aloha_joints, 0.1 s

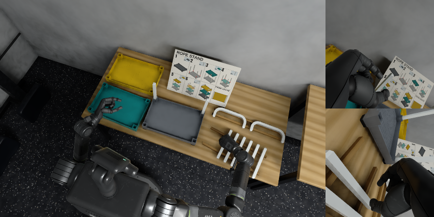R joints 29 63 -19 78 106 -53 -109, 554 -456 77, 59 -11 -80, 19 98 1, 16, tips 15 25 124, 15 69 125, 6 43 74, -10 40 66, -21 39 59. L joints 12 13 10 143 36 -61 68, 473 171 319, 53 -82 -22, -85 -51 -13, 13, tips 15 -27 124, 15 -66 126, 6 -44 75, -10 -40 66, -22 -39 60. Torso joints 166. Base. Camera 53 -228 1437, 39 14 -91, 33 -94 0
[0.214, 0.230, 0.173, 2.497, 0.632, -1.064, 1.192, 0.13, 0.015, -0.027, 0.124, 0.015, -0.066, 0.126, 0.006, -0.044, 0.075, -0.010, -0.040, 0.066, -0.022, -0.039, 0.060, 0.504, 1.092, -0.327, 1.366, 1.844, -0.918, -1.909, 0.17, 0.015, 0.025, 0.124, 0.015, 0.069, 0.125, 0.006, 0.043, 0.074, -0.010, 0.040, 0.066, -0.021, 0.039, 0.059, 0.166, 0.000, 0.000, 0.000]

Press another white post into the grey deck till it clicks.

[0.214, 0.230, 0.173, 2.497, 0.632, -1.063, 1.192, 0.14, 0.015, -0.027, 0.124, 0.014, -0.066, 0.125, 0.006, -0.044, 0.075, -0.009, -0.040, 0.066, -0.021, -0.039, 0.060, 0.497, 1.087, -0.330, 1.365, 1.832, -0.903, -1.917, 0.16, 0.015, 0.025, 0.124, 0.015, 0.069, 0.125, 0.006, 0.043, 0.074, -0.010, 0.040, 0.066, -0.021, 0.039, 0.059, 0.166, 0.000, 0.000, 0.000]
